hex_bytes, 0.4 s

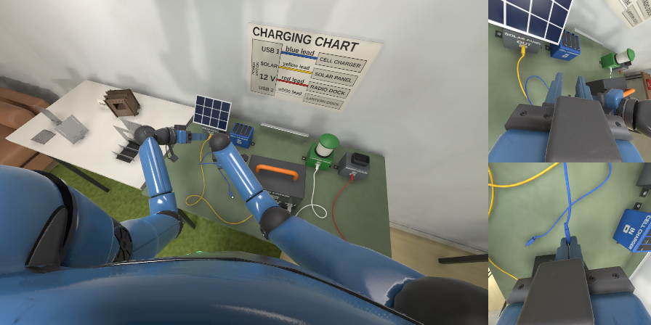R -82 711 438, 1 98 21, 2 -21 98, 7. L -192 613 525, 69 55 47, 72 -48 -50, 28. Base. Camera 829, 0 84 54, 100 0 0

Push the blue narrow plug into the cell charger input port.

7C5A5683D410866300FFF6567F4A274D35828F0B26800800800
